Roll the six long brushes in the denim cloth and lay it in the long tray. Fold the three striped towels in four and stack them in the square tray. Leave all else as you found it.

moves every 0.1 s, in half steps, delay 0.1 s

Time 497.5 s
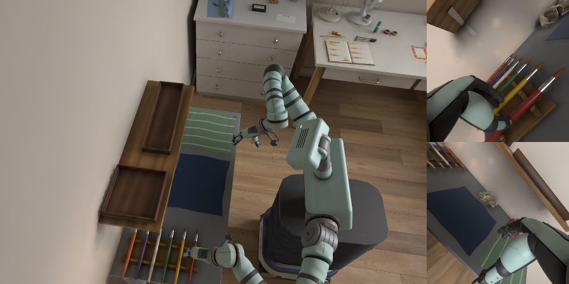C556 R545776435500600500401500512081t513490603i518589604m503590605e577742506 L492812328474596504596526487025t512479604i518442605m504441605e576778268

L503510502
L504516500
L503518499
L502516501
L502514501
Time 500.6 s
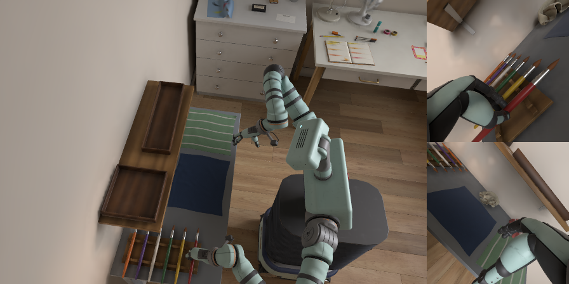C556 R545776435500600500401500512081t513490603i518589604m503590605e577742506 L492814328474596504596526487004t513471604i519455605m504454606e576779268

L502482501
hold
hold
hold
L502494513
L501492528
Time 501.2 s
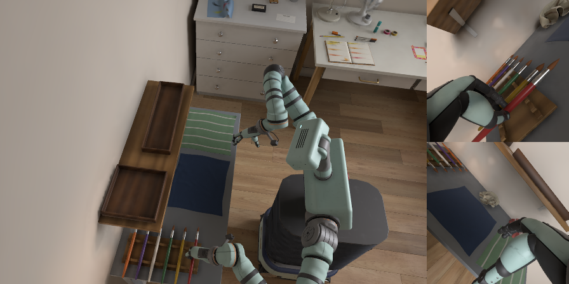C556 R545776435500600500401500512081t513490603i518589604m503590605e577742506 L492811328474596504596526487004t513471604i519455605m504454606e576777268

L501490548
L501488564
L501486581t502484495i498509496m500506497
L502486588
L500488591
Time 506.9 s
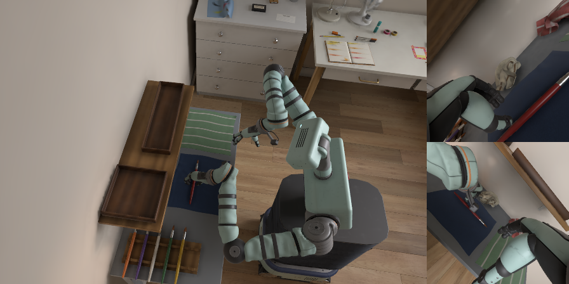C556 R545776435500600500401500512081t513490603i518589604m503590605e577742506 L490809403474596504596526487026t513480605i518442605m504441606e532794327

L490494407
L490496407
L491496408
L491496408
L491496408
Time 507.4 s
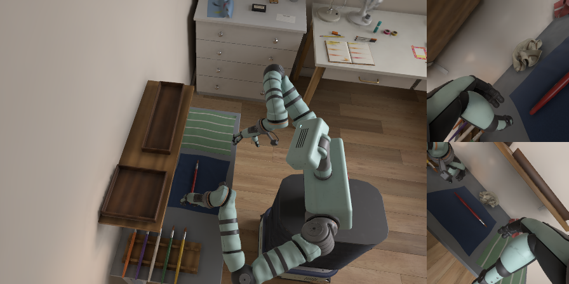C556 R545776435500600500401500512081t513490603i518589604m503590605e577742506 L486808378474596504596526487026t513480605i518442605m504441606e540794304

L491496408
L491496408
L491496408
L490494410
L490496410
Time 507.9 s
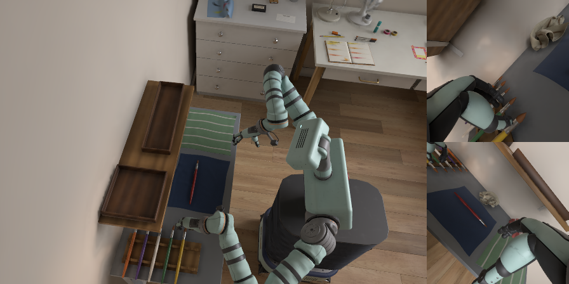C556 R545776435500600500401500512081t513490603i518589604m503590605e577742506 L484808352474597504596526486026t513480605i518442605m504441606e553791284

L489504412
L489514421
L492532445
L494544474
L496540491
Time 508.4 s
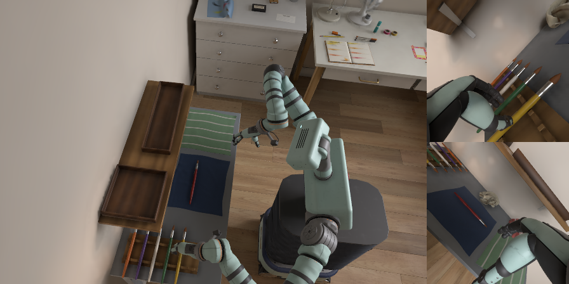C556 R545776435500600500401500512081t513490603i518589604m503590605e577742506 L480812331474597504596526487026t513480605i518442605m504441606e566787274

L499528497
L502512501
hold
hold
hold
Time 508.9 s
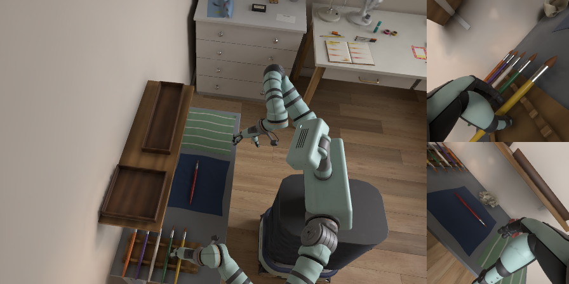C556 R545776435500600500401500512081t513490603i518589604m503590605e577742506 L480819330474597504596526487026t513480605i518442605m504441606e567790273

hold
hold
hold
L501496503
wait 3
Lt500493500i500505500m500506500
hold
Li500506500m500506500
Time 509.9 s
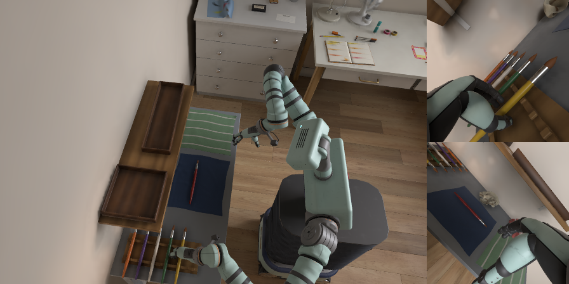C556 R545776435500600500401500512081t513490603i518589604m503590605e577742506 L479819330474597504596526487021t513477605i518444606m504444606e567790274

Lt500494500i500506500m500507500
Lt500495500i500506500m500506500
Lt500495500i500506500m500506499
Lt500500499i500505500m500501499
Lt500494498i500503499m500503498
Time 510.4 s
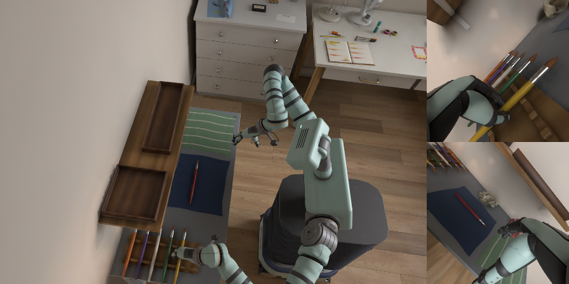C556 R545776435500600500401500512081t513490603i518589604m503590605e577742506 L479819330474597504596526487009t513472605i518451606m504451606e567790274

Lt501489496i500505497m500504498
Lt501486495i499506496
Li499506497
Lt501488496m500504498
Li500507498
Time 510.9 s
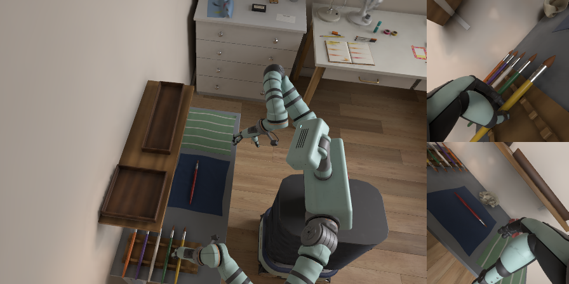C556 R545776435500600500401500512081t513490603i518589604m503590605e577742506 L479819330474597504596526487007t513470604i517451605m504451606e567790274

Lm500505498
hold
L504490500
L504478500
L503464506
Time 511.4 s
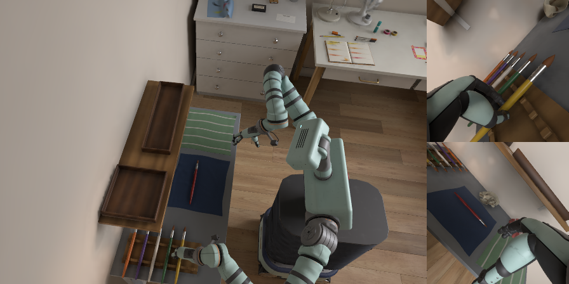C556 R545776435500600500401500512081t513490603i518589604m503590605e577742506 L479819330474597504596526487007t513470604i518451605m504451605e567790273

L505454519501500503500
L512456541502500505500
L516472566501500507500
L519486581501500510500
L520490587502500513500
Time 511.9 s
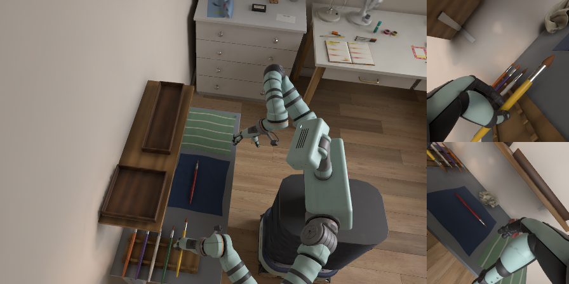C556 R545776435500600500401500512081t513490603i518589604m503590605e577742506 L481810338471596504595529487007t513470604i518451605m504451605e562789276

L521490585502500513500
L521490585502500513500
L520492587501500510500e452526558
L520494587501502510500
L519496586
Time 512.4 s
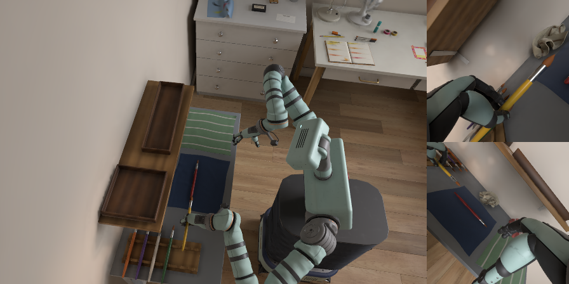C556 R545776435500600500401500512081t513490603i518589604m503590605e577742506 L486808364460591505591540488007t513470604i518451605m504451605e548798292

L517498585501500503500
L514498586
L514498586
L517500585e471508582
L517500585e475504582
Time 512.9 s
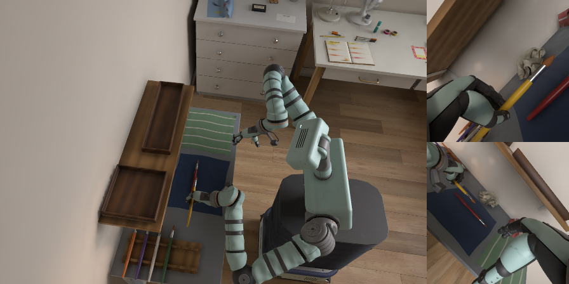C556 R545776435500600500401500512081t513490603i518589604m503590605e577742506 L490808385458591506590542488007t513470604i518451605m504451605e539803310

L515498584e481506583
L515498584e486506584
L514508574e492506571
L511524554e499510547
L508532532e503512524
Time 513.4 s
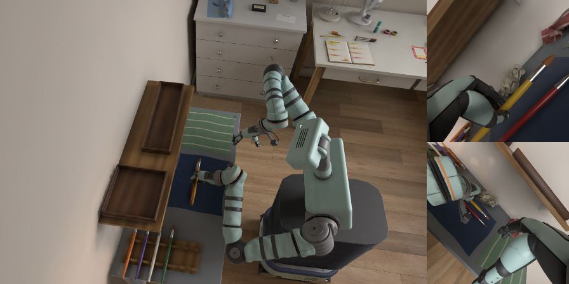C556 R545776435500600500401500512081t513490603i518589604m503590605e577742506 L493810408458591505590542488007t513470604i518451605m504451605e535804332

L505528512
L503518502
L504506497
hold
hold
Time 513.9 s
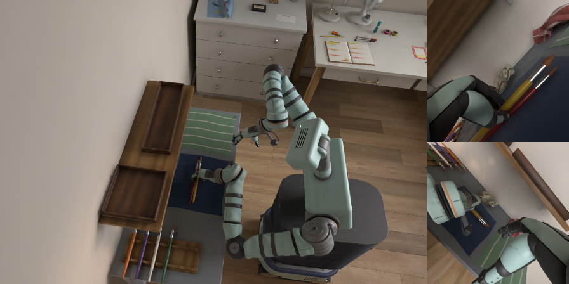C556 R545776435500600500401500512081t513490603i518589604m503590605e577742506 L494816413458590506590543488007t513470604i518451605m504451605e535807335

hold
hold
hold
L502498497
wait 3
L501500498
L500506500497500501500
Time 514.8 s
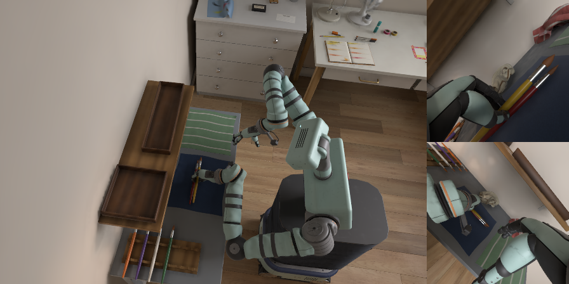C556 R545776435500600500401500512081t513490603i518589604m503590605e577742506 L494816412458590506590543488007t513470604i518451605m504451605e535807335

L500510500
L500508500497500501500
L501504498
hold
hold
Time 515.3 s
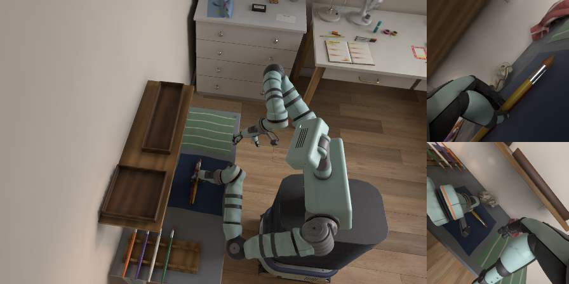C556 R545776435500600500401500512081t513490603i518589604m503590605e577742506 L493819413457590504589543487007t513470604i518451605m504451605e536808335

hold
Lt500494499i499504499m500502500
Lt500499500i500501500m500501500
Lt500501500i500499500m500499500
Lt500501500i500498500m500498500
Lt500502499i500497499m500497499
Lt500502500i500497500m500497500
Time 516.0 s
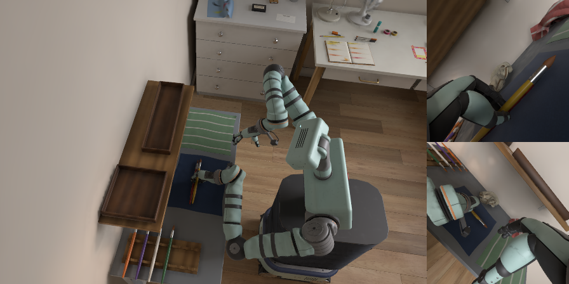C556 R545776435500600500401500512081t513490603i518589604m503590605e577742506 L493819412457590504589543487010t513473605i518450606m504450606e536808335

Lt500507500i500493500m500493500
Lt500506500m500494500
hold
hold
hold
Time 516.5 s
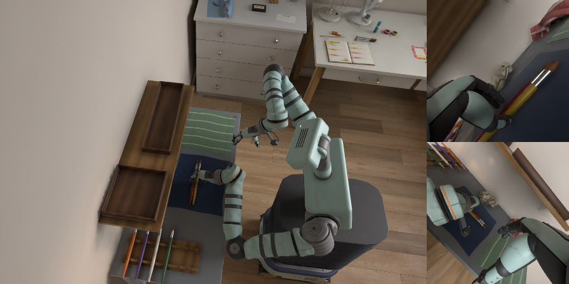C556 R545776435500600500401500512081t513490603i518589604m503590605e577742506 L493819412457590504589543487023t512479605i518443605m504443605e536808335

hold
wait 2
L504486497m500499500
L506472494503500499500
L504458489
L501450478503500499500e493478484
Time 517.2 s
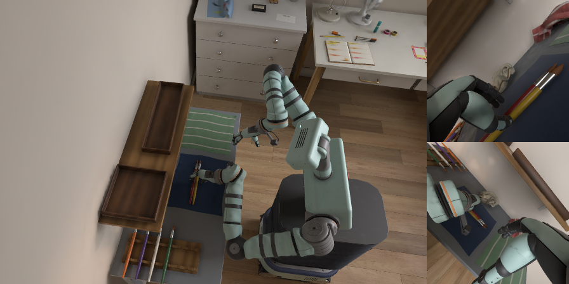C556 R545776435500600500401500512081t513490603i518589604m503590605e577742506 L494816412458591505590542487025t512479604i518442605m504442605e536808335

L492458452502500497500e495476460
L482474426500500491500e501482436
L475486413500500488500e507486426
L473492412499500490500e512484424
L473494412497500489500
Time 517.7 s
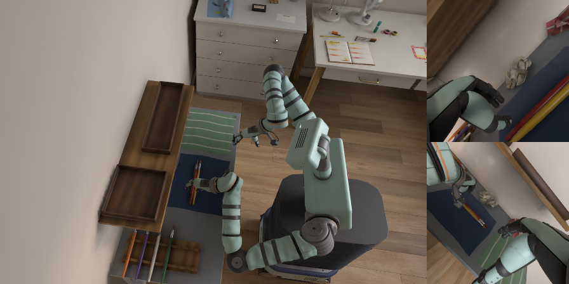C556 R545776435500600500401500512081t513490603i518589604m503590605e577743506 L489808395464593506592537487025t512479604i518442605m504441605e535803322

L472492411497498489500
L472494411499498490500
L472494411499500490500
L473496412
L473498412499500497500
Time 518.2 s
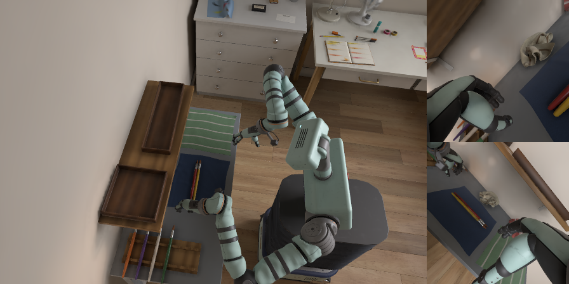C556 R545776435500600500401500512081t513490603i518589604m503590605e577743506 L481808371473596504595527487025t512479604i518442605m504441605e541798303

L472500414
L472502414
L471502413
L472502414
L474504415
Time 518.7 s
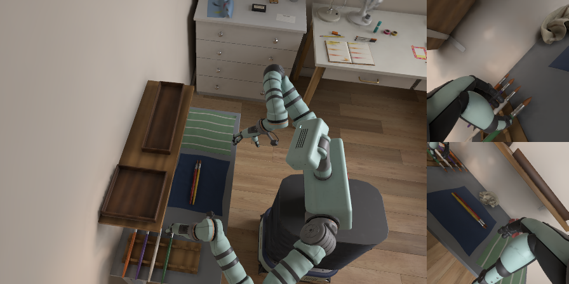C556 R545776435500600500401500512081t513490603i518589604m503590605e577743506 L472809344474596504596526487025t512479604i518442605m504441605e553796286

L475510422
L481524444
L488538468
L495536488
L498526499
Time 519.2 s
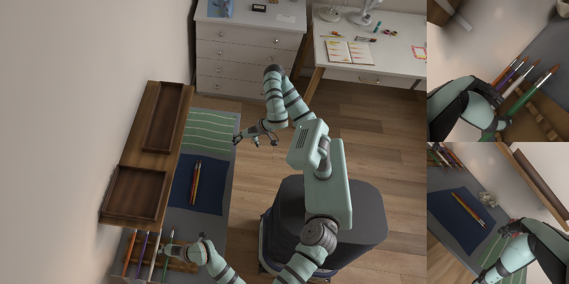C556 R545776435500600500401500512081t513490603i518589604m503590605e577743506 L468816331474596504596526487025t512479604i518442605m504441605e558797281

L501512503
hold
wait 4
L501496503
hold
L503496502
